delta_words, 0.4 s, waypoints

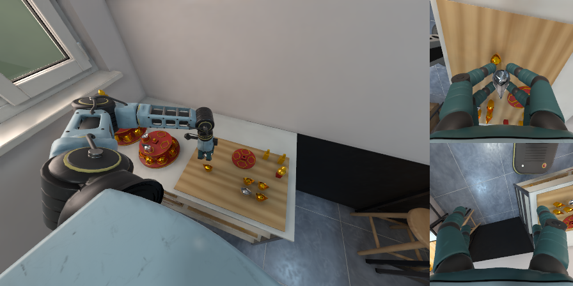R 443 333 -91, 0 100 1, -81 0 59, 112, tips 19 -66 131, 19 66 131, -19 66 131, -19 -66 131. L -37 565 371, 0 100 0, 21 0 98, 15, tips 19 15 131, 19 -16 131, -19 -15 130, -19 15 131. Base. Head 36 52. Camera 1453, 0 79 62, 100 0 0

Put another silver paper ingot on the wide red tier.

R right 0t500500500i500500500m500500500r500500500 L left 139 up 17 away 86 cw 4 close 2t500500500i500501500m500501500r500499500 B500500500 E500500
